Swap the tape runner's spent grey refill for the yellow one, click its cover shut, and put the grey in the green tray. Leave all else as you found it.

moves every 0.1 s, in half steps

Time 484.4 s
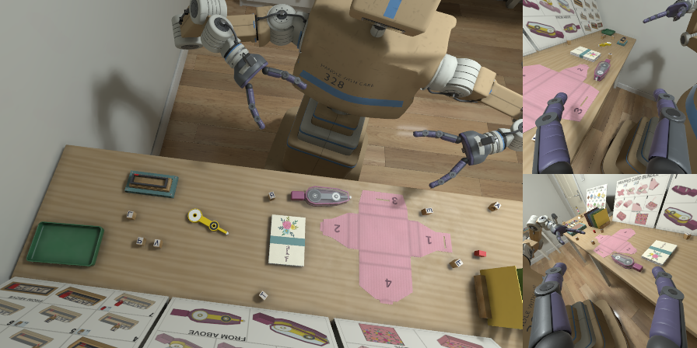C567 R517663365570537439429531437126t500426646i500574647e448677441 L621686339407535485476477594126t500575646i500426647e721692381

R501498503 L501498503
R501494503 L501492503
R501482503e500486500 L501482503e495492493
R501468503e502470501 L501468503e494484490
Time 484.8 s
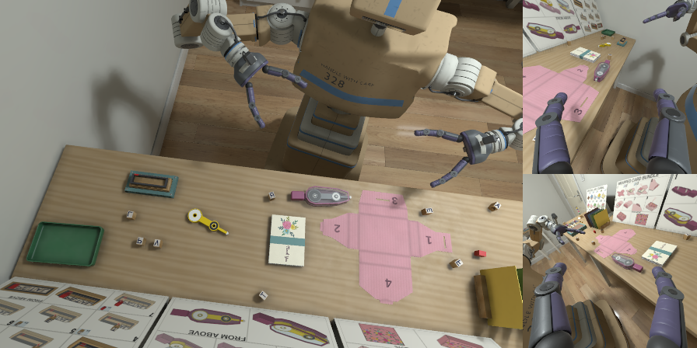C567 R517661365570536439429531437126t500426646i500574647e448676441 L621684339407535485476477594126t500575646i500426647e721692381

R500454504e502458501 L501456503e494472490
R500446504e503454495 L501448503e495460488
R501444503e503450495 L501444503e497454489
R502454501e503456499 L501452503e497458494
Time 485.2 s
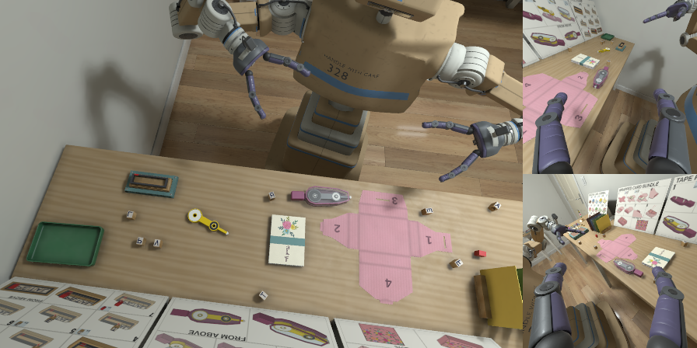C567 R517651366570536439429531437126t500426646i500574647e449666441 L621674340407535485476477594126t500575646i500426647e719685379

R501456503e502458501 L501454503e497458496
R501454503e502456501 L499454502e497458496
R499456502e502458501 L499456502e499458497
R499458502e502460501 L501458503e498462499
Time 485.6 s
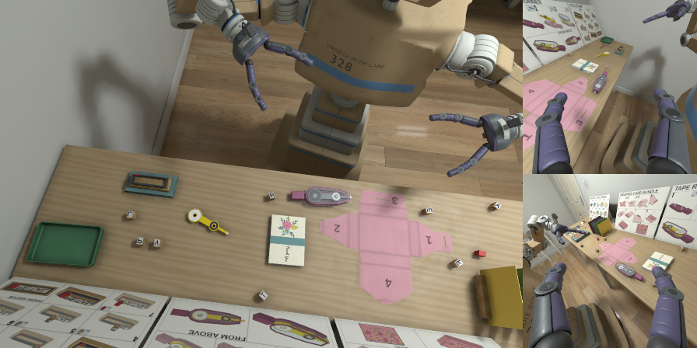C567 R517642366570536439429531437126t500426646i500574647e450657441 L621665340407535485476477594126t500575646i500426647e719676378

R499456502e502458501 L501456503e498460499
R501454503e502456501 L501454503e497458496
R501458503e502458501 L502458501e496460498
R502458501e502458501 L499458502e496460498
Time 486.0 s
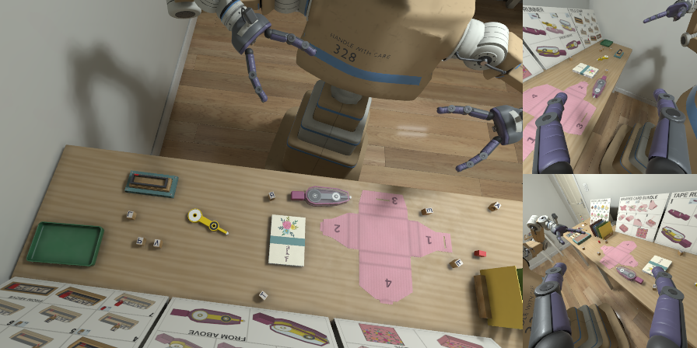C567 R517634366570537439429531437126t500426646i500574647e450648442 L621657340407535485476477594126t500575646i500426647e718668377

R500456500e501456503 L499454502e497458496
R499464502e502462505 L501464503e495468497
R499478502e501476507 L502478501e494482499
Le495494497
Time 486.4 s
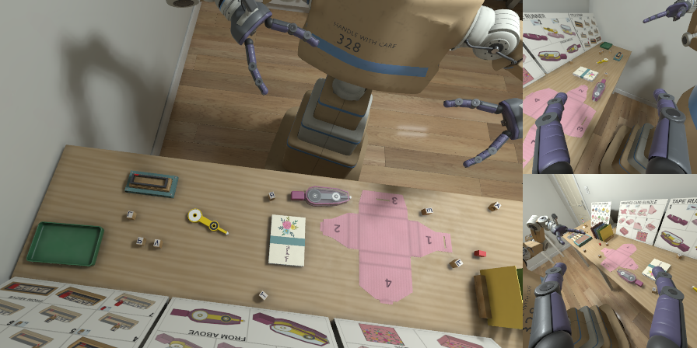C567 R517627365570537439429531437126t500426646i500574647e450640443 L621650339407535485476477594126t500575646i500426647e717662377

R501498503
hold
hold
hold
B501499501
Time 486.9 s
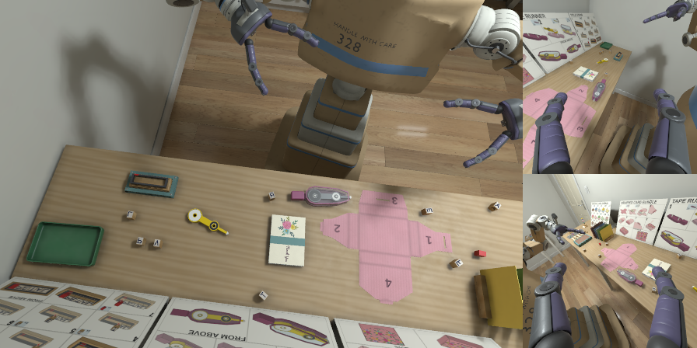C567 R517627365570537439429531437126t500426646i500574647e450640443 L621650339407535485476477594126t500575646i500426647e717662377

B507497504
B515493510
B524489516
L496498500 B533485521
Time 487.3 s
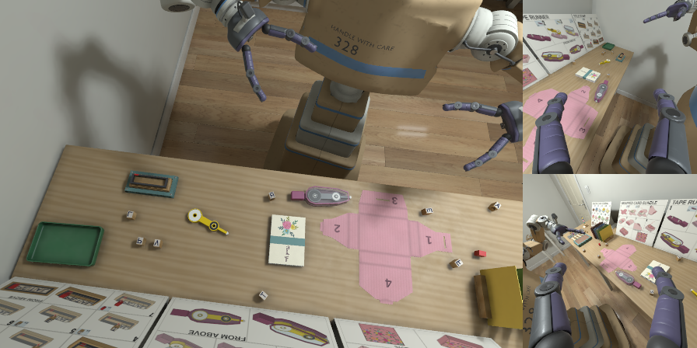C567 R515627359572537440430531435126t500426646i500574647e446640435 L619650336408535483474477594126t500575646i500426647e714662375

B540482525
B544480528
B548479531
B550478533
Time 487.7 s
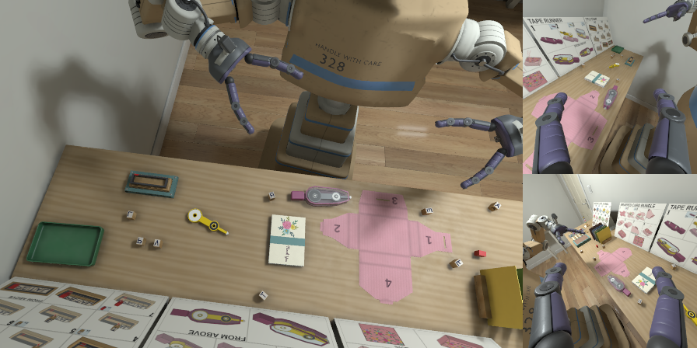C567 R508627339576537446436531430126t500426646i500574647e433640409 L613650324409535476467477591126t500575646i500426647e705662371

B549478532
B547479530
B542481527
B536484523
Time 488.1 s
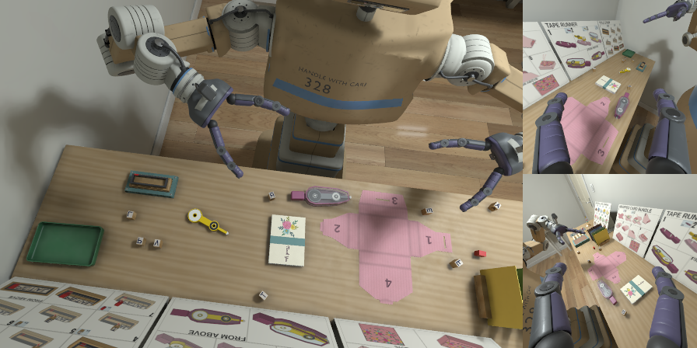C567 R502627319580537453441531425126t500426646i500574647e422640380 L609650312412535469460477588126t500575646i500426647e696662366

B528487519
B520491513
B511495507
hold
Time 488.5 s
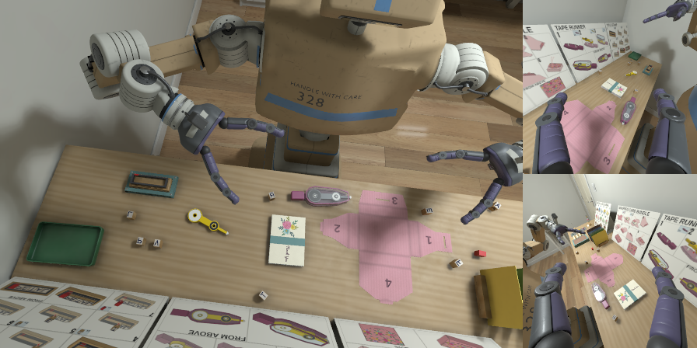C567 R500627306582537457445531422126t500426646i500574647e417640367 L607650305413535464455477586126t500575646i500426647e692662363

hold
hold
hold
hold
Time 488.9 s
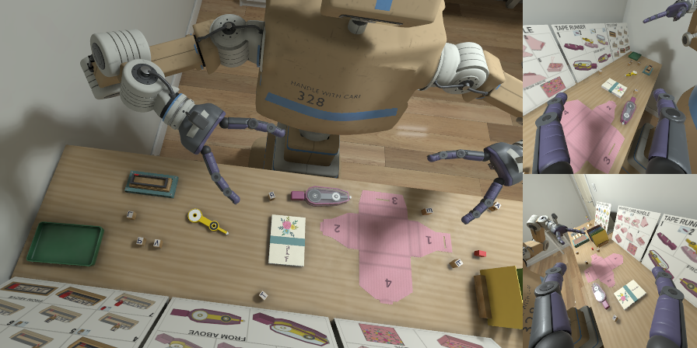C567 R500627306582537457445531422126t500426646i500574647e417640366 L607650305413535464455477586126t500575646i500426647e692662363

hold
hold
hold
hold
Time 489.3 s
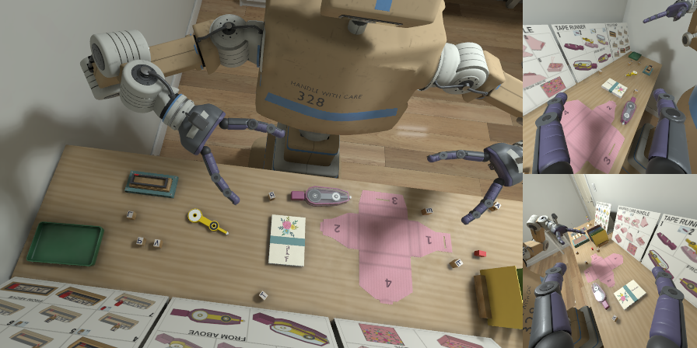C567 R500627306582537457445531422126t500426646i500574647e417640366 L607650305413535464455477586126t500575646i500426647e692662363

Le493510487
Le489518478
R503504504505502498500t500509500i500491500 L493502501506498501500t500491500i500510500e490512477
R512518507520506497500t500512500i500488500 L480516496522494501500t500488500i500512500e499490481
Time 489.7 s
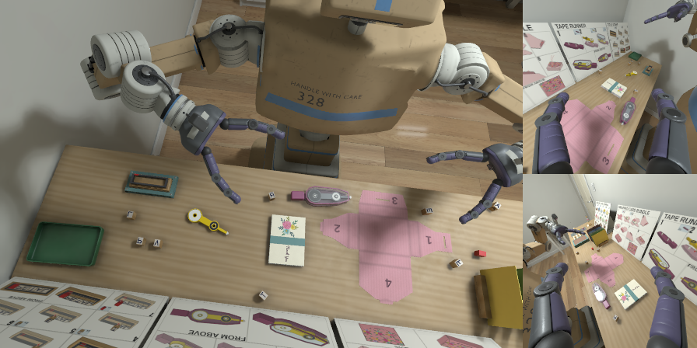C567 R501628306582537457445534424121t500431647i500568647e417640366 L606651304413536465454474585121t500569647i500432647e690665360

R521534511537512495500t500511500i500489500 L465530493539488503500t500489500i500511500
R528546515548518494500t500508499i500490499 L454540489551482502500t500492500i500511500
R532554517556520493500t500506500i500489500 L447544488557478503500t500494500i500511500e505442464
R532554517556522493500t500505500i500489500 L447546488558476501500t500495500i500511500e483472434
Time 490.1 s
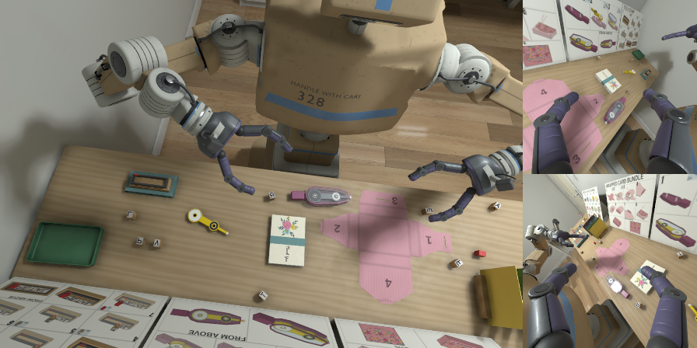C567 R506637309579547461439557444098t500441646i500556647e419640362 L597659302417545469447448567098t500559647i500444647e692655355

R533556515555524495500t500506500i500488500e512492477 L447546488558474501500t500494500i500510500
R535554516555526495500t500507500i500489500e513488475 L444546486558472501500t500493500i500504500e448518409
R534556518556528496500t500508500i500489500e513484475 L443548488557470499500t500492500i500504500e447502416
R532556517556530498500t500508500i500488500e519488469 L445548489556468498500t500498500i500503500e451486426
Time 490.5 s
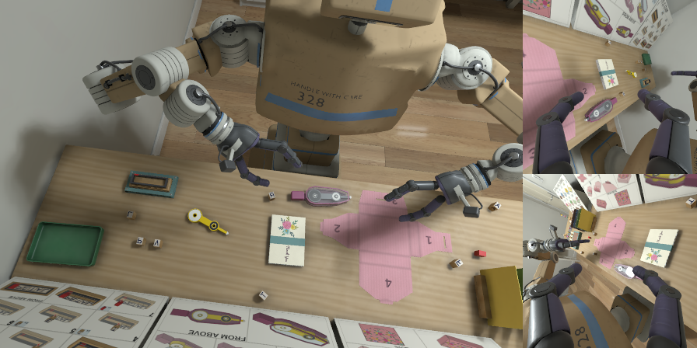C567 R514651312574560469434575488074t500451646i500541647e422638357 L585671299423558475437426523080t500550646i500453647e682656337

R532556517553532499500t500508500i500488500e521490468 L445548489554466497500t500491500i500522498e450484433
R532556517550534499500t500508500i500488500e522488467 L445548489554466497500t500498500i500501500e445484437
R530556516549534501500t500508500i500495500e526492464 L448546491552466496500i500499500e444480443
R530556516551536502500t500511500i500496500e531488462 L447546497553462494500t500501499i500490500e445474446
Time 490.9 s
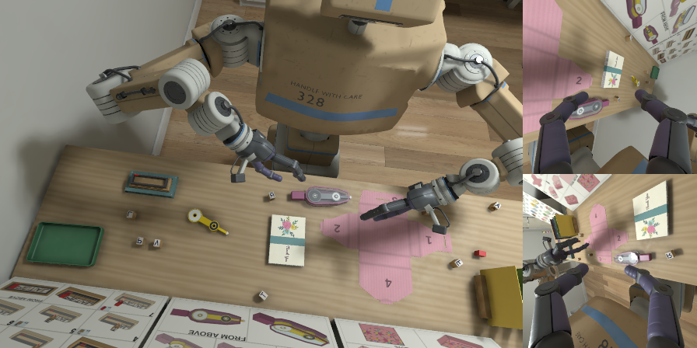C567 R520664315567570476437571532053t500461646i500530647e427636350 L574681296429568481435427478072t500547647i500458647e672653324

R531558514551538502500t500512500e531490462 L450544505551460493500e439476449
R529556513547540505500t500506499i500488497e533486463 L452538513548460491500e442476456
R528558515545540505500t500502500i500499500e536490462 L457534522548458491500e444474461
R528558515545542505500t500502500i500501500e541500461 L460530533546456490500e442472465
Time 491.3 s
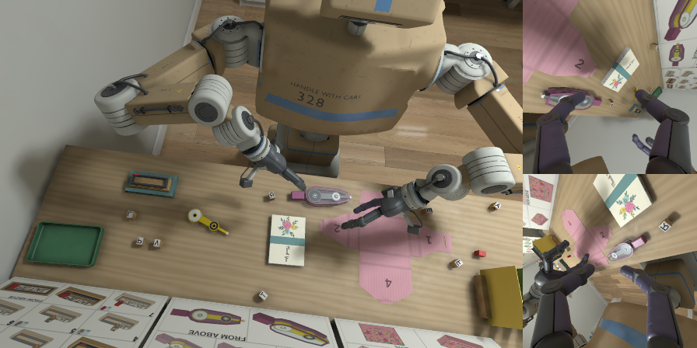C567 R526677318559579484450551569039t500469646i500525646e434633342 L564690299438578488444446437075t500546646i500454646e660647314

R529558513544544507500e544496460 L460528542546454490500e440472468
R527558512541544508500e547496462 L464526551542454488500e436468471
R529558513540544510500e552504462 L466524559543454487500e436464475
R528558515540546510500e552500462 L468520565541452486500e431466477
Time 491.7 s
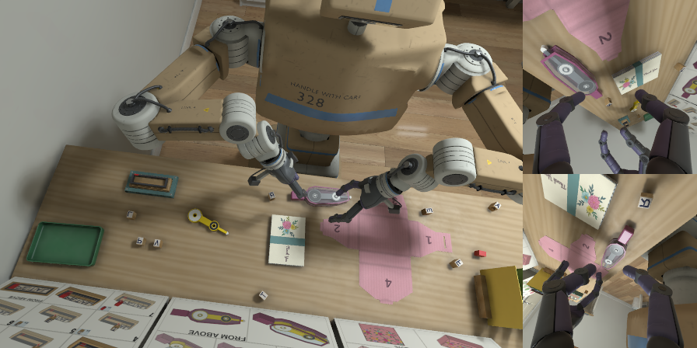C567 R531688320551586491470527591040t500471646i500528646e444633334 L557696308447584494463470412075t500546646i500454646e647640308

R527558514537546511500e554500467 L468520565539452487500e427464480
R526558511534546513500 L471520564537452486500e428472487
R520556509527538512500 L476526553532458487500e435490490
R512550507515520506500 L485536533518476491500e457518495
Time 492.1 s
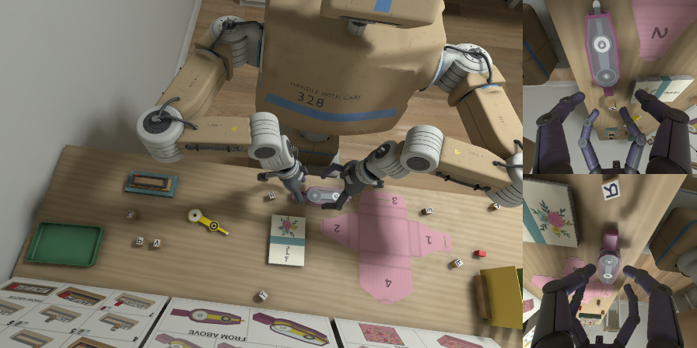C567 R536703322540591499501500600040t500471646i500528646e455635327 L551702321457590500496499400075t500546646i500454646e632635305

R504538505 L493536517506492497500
R502520505 L498520508
hold
hold
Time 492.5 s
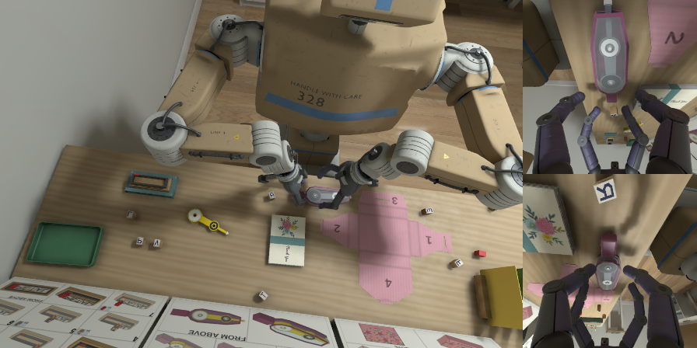C567 R536707323541591499502500600040t500471646i500528646e456639327 L551706322458591501497500400075t500546646i500454646e629638305

hold
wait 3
R501496503 L501496503
R501494503 L501494503
hold
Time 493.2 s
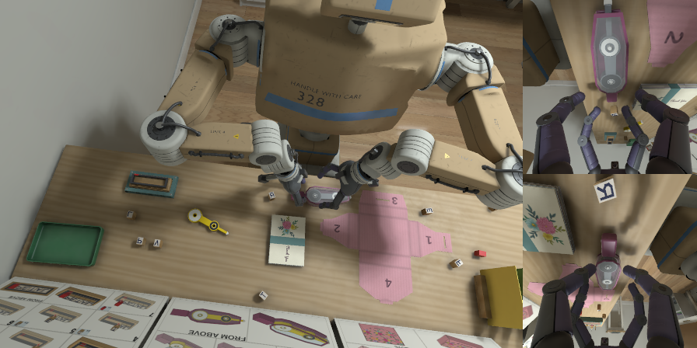C567 R536706323541591499502500600040t500471646i500528646e456639327 L551706322458591501497500400075t500546646i500454646e629638305

hold
hold
R500512500t500502500i500497500 L502512501t500497500i500504500
R500524500t500506499i500492499 L502524501t500490500i500514499
R500530500t500501500i500499500 L502530501t500494500i500508500
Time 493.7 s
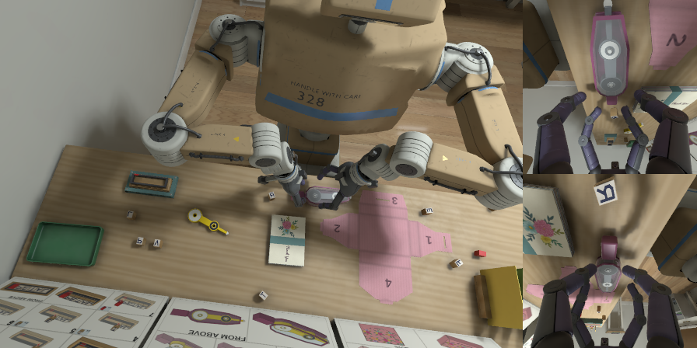C567 R536709322541591499502500600035t500473646i500525646e456641327 L551709322458591501497500400068t500543646i500458646e630640305

R500528500i500502500 L501530498499498502500t500501500i500499500
R500530500 L503532499
R499526502499502502500 L502526501
R501514503 L502514501500500500500
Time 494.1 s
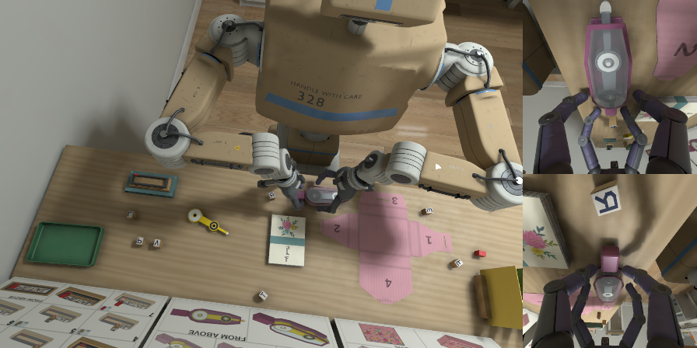C567 R536715322540591499502500600037t500473646i500526646e456645327 L551715322457590501498500400068t500543646i500458646e630646305

R501504503
hold
Rt500506500i500495500 Lt500494500i500506500
Rt500512500i500489500 Lt500488500i500512500
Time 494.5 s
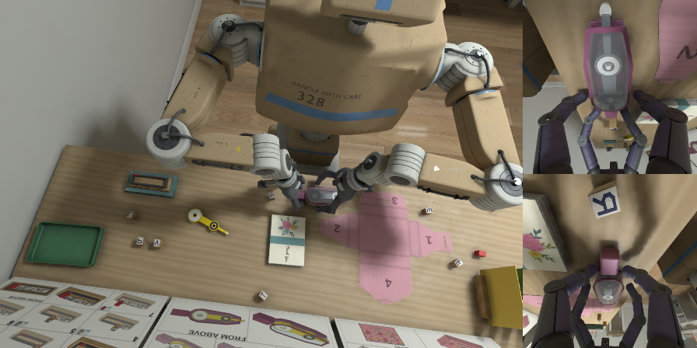C567 R536716322540592499503500600037t500473646i500527646e456646327 L551716322458591501498500400069t500543646i500458646e631647305

Ri500489500 Lt500495500i500503500
Rt500504498i500494498 Lt500490499i500515498
Rt500515493i500476490 Lt500478494i500534489
Rt500528484i500460475 Lt500464486i500551475
